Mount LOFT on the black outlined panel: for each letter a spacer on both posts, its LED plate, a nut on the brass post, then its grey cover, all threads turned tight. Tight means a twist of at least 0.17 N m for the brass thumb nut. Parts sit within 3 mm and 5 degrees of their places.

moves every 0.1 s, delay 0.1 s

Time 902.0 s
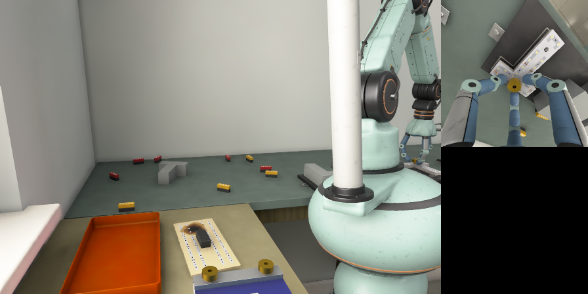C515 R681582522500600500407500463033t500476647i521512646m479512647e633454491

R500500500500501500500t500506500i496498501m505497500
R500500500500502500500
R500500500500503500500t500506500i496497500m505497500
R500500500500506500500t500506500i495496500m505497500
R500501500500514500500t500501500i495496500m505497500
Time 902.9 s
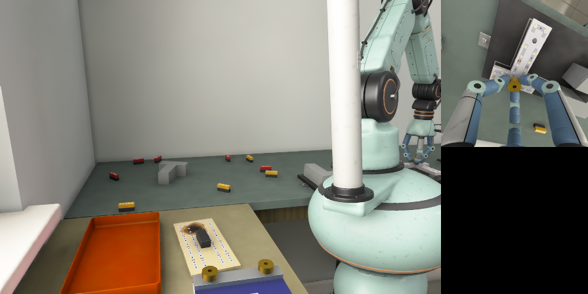C515 R681583522500600500401500512020t500482647i516509647m485509647e633454491

R500500500500559500500
R500500500500558500500m513491492
R500500500500559500500
R500499500500559500500
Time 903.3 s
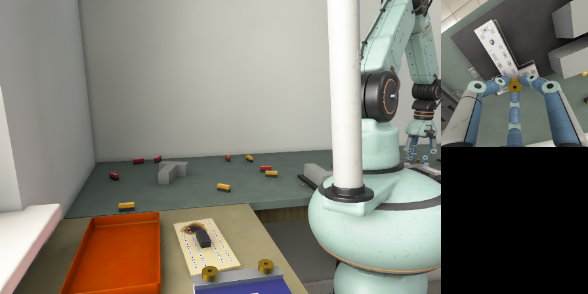C515 R681583522501600500445500583019t500483647i516509647m486509647e633454491

R500499500500559501500
R500500500500558501500
R500500500500559500500
R500499500500558500500
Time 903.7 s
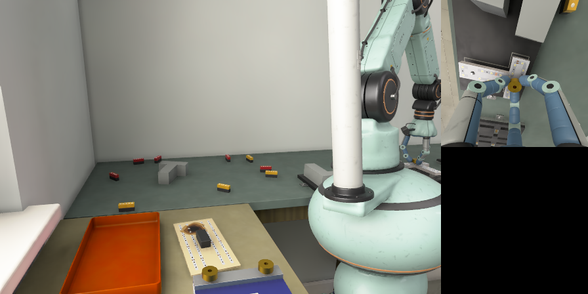C515 R681583522500600500529500596019t500483647i516509647m485509647e633454491

R500499500500559500500
R500500500500559500500
R500499501500558500500
R500499501500558500500
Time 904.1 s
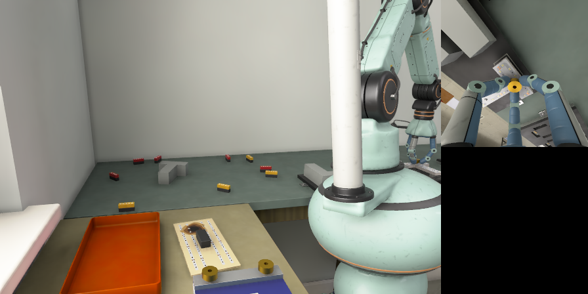C515 R681583522500600500592500539019t500483647i516509647m485509647e633454491

R500500500500558500500
R500499500500559499500
R500499500500559499500
R500499500501558500500
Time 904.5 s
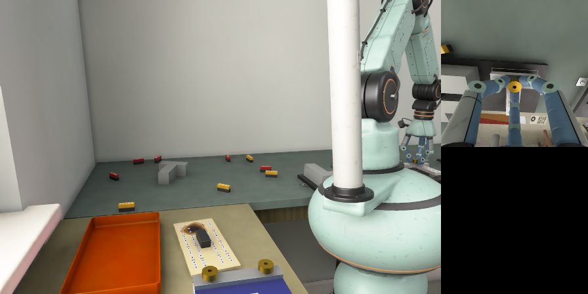C515 R681583522500600499589499455019t500483647i515509646m485509647e633454491

R501499500501559500500
R501499500500559500500
R500499500500558500500
R500499500500557500500
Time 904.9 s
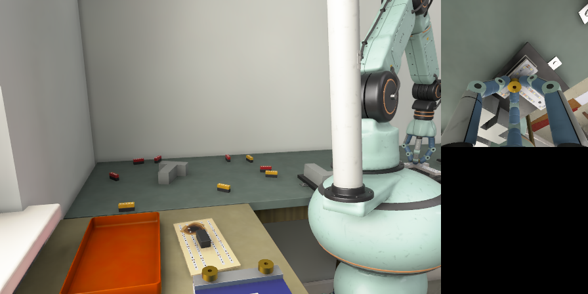C515 R681583522500600500522500402019t500483647i515509646m485509647e633454491

R500499500500558500500
R500499500500558500500
R500499500500555500500
R500499500500534500500
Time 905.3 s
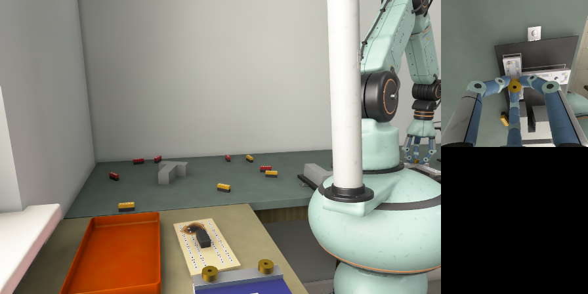C515 R681583522500600500433500426019t500483647i515509646m485509647e633454491

R500499500500512500500
hold
hold
hold
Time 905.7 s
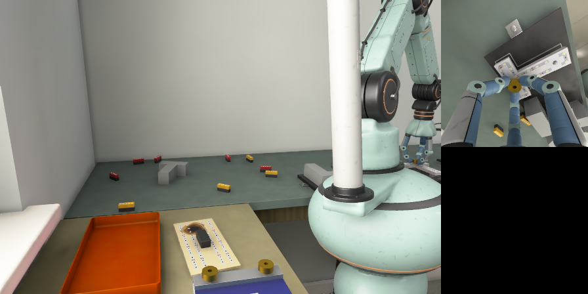C515 R681583522500600500425500434019t500483647i515509646m485509647e633454491

hold
Rm513490493
R500498500
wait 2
R500498500500495500500t500509496i490494495m511493494
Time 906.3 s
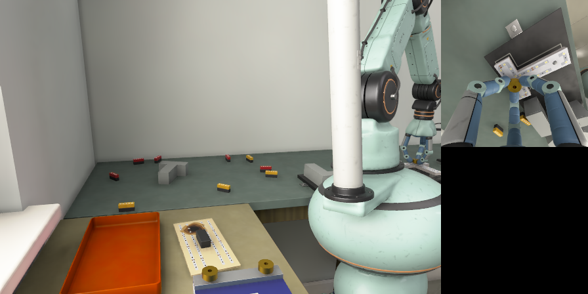C515 R681583522500600500425500433019t500483647i515509646m485508647e633454491

R500498500500487500500t500503499i497498499m504497499
R500498500500469500500t500499500i501500500m499501500
R500498500500450500500t500497500i503501500m498502500
R500499500500442500500t500495499i504502499m496503499
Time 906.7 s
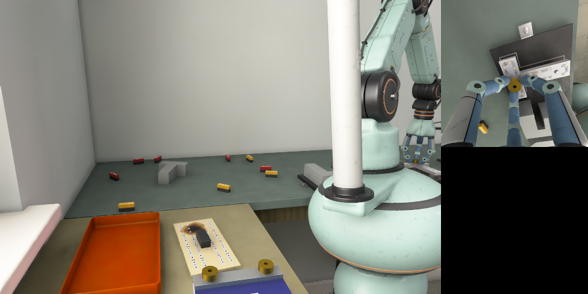C515 R681582522500600500461500408023t500481647i517511647m482509648e633454491

R500500500500440500500t500493499i506502499m495504499
R500501500500440500500t500496500i504501500m496503499
R500501499500440500500m498501500
R499500499500440500500
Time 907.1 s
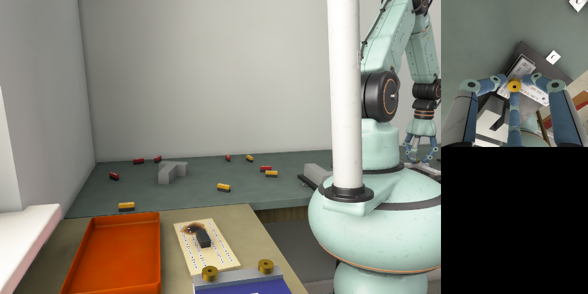C515 R681582522500600500549500413034t500475647i521512646m478512646e633454491

R499500500500441500500m501500500
R500500500500440500500m501500500
R501500500500440500500
R500500500500440500500
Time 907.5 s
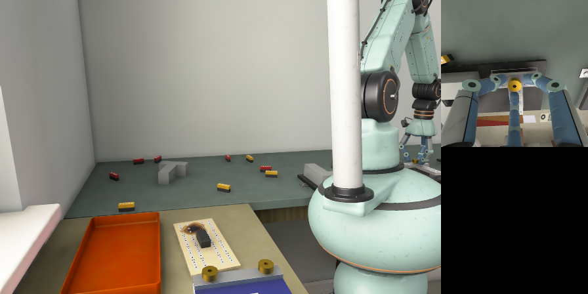C515 R681582522500600500599500484033t500475647i522512647m479512647e633454491

R500500500500441500500
R500500500500440500500
R500500500500440500500
R500500500500439500500
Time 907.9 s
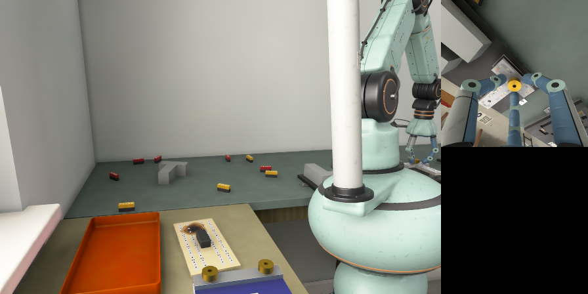C515 R681582522500600500574500567033t500475647i522512647m479512647e633454491

R500500500500441500500
R500500500500441500500
R500500500500440500500
R500500500500440500500
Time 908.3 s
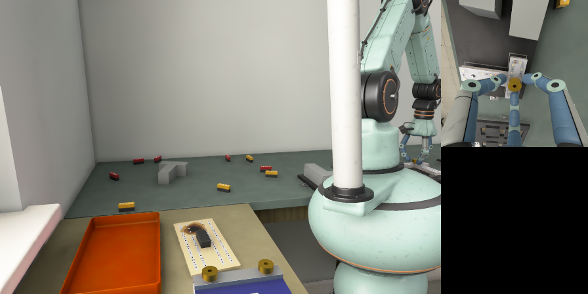C515 R681582522500600500494500600033t500475647i522512647m479512647e633454491

R500500500500440500500
R500500500500440500500
R500500500500441499500
R500500500500440499500
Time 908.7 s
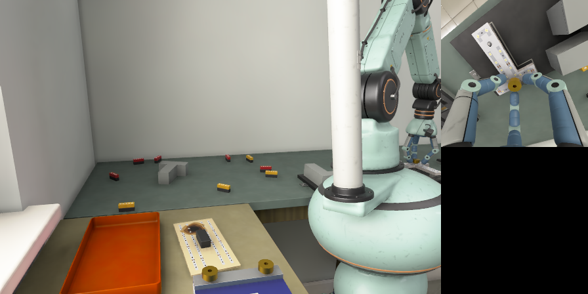C515 R681582522500600500418500557033t500475647i522512647m479512647e633454491

R500500500500440500500
R500500500500440500500
R500500500500444500500
R500500500500465500500
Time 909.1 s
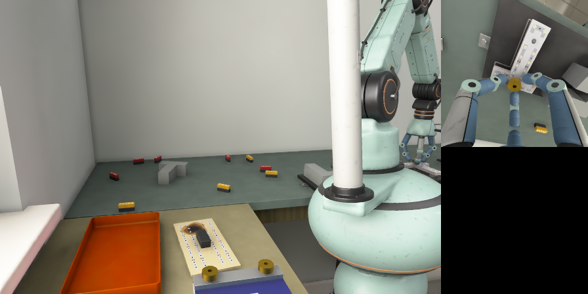C515 R681582522500600500405500468033t500475647i522512647m479512647e633454491

R500500500500488500500
hold
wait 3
R500501500
hold
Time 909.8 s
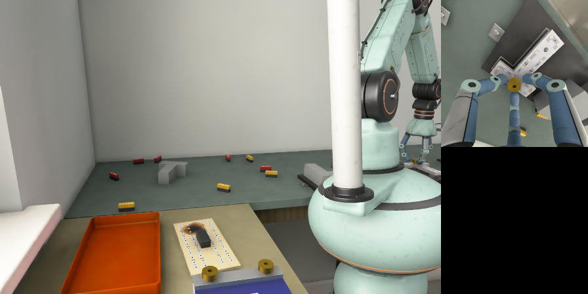C515 R681582522500600500407500464033t500475647i522512647m479512647e633454491

hold
hold
Rt500505500i495498500m504497500
R500500500500501500500
R500500500500503500500t500505500i495498500m505497500
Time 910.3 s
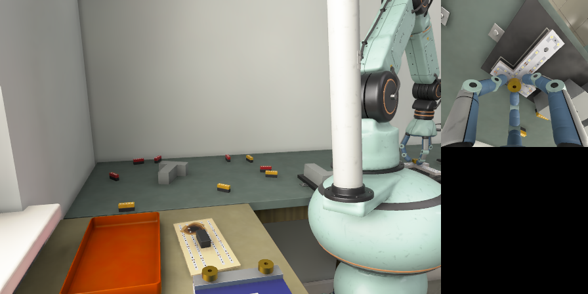C515 R681582522500600500407500464027t500479647i519511647m481510647e633454491

R500501500500506500500t500505500i495497500m505498500
R500501500500514500500t500505500i496497500m505498500
R500500500500524500500t500501499i499499499m502499499
R500500500500539500500t500505497i493497496m506495496
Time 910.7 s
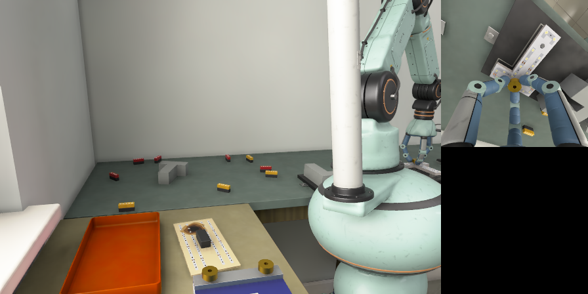C515 R681582522500600500401500485021t500482647i517509647m484510648e633454491

R500501500500552500500t500509495i488494493m511492493
R500500500500558500500t500512495i485493492m514491492
R500499500500559500500t500511495i486493493m513491493
R500499500500558500500
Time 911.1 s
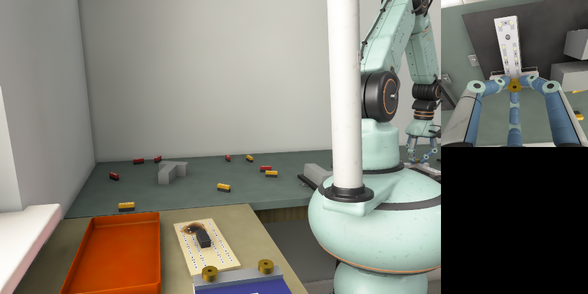C515 R681583522500600500421500562019t500483646i515509646m485509646e633454491

R500499500500559500500
R500499500500558500500
R500499500500559500500
R500499500500559500500
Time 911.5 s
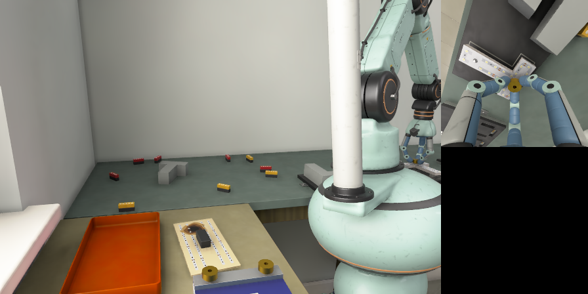C515 R681583522501600500497500600019t500483646i515509646m485509646e633454491

R500499500501558500500
R500499500501558500500
R500499500500559500500
R500499500500558501500
